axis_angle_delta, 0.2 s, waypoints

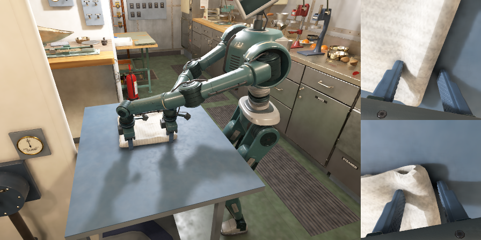R 434 138 837, 3 -14 -99, -24 96 -15, 47. L 624 183 837, 4 -14 -99, -25 96 -15, 50. Base. Camera 417 1043 1490, -3 -85 -52, -100 4 0

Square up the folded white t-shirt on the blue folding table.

right position: 0.1 -0.3 -0.2; rotation: 0.90 0.39 -0.18 0.9; gripper: 3.8
left position: 0.1 -0.4 -0.3; rotation: 0.14 0.80 -0.59 0.2; gripper: 3.8
base: 0.0 0.1 0.0
